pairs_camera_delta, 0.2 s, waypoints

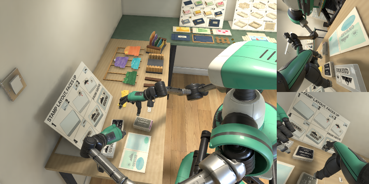R -47 97 1029, -28 73 62, -91 -41 7, 86, tips 15 -4 125, 24 97 125, 6 98 125, -10 40 66, -21 39 60. L -117 213 946, -13 11 98, -93 34 -16, 59, tips 15 3 124, 15 -97 125, 6 -43 74, -10 -40 66, -21 -39 59. Base. Camera 878, 0 -72 -70

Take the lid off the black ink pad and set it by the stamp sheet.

R: position x=-11 y=+25 z=-1 rotation rx=+2.1 ry=+0.3 rz=-7.5 thumb thumb_x=+0 thumb_y=-1 thumb_z=+0 index index_x=+0 index_y=+0 index_z=+0 middle middle_x=+0 middle_y=+0 middle_z=+0 ring ring_x=-1 ring_y=+0 ring_z=+0 little little_x=+0 little_y=+0 little_z=+0 | L: position x=+0 y=+2 z=+8 rotation rx=+0.3 ry=+4.8 rz=+8.7 thumb thumb_x=+0 thumb_y=+1 thumb_z=+0 middle middle_x=+0 middle_y=+0 middle_z=+0 ring ring_x=+0 ring_y=+0 ring_z=+0 little little_x=+1 little_y=+0 little_z=-1
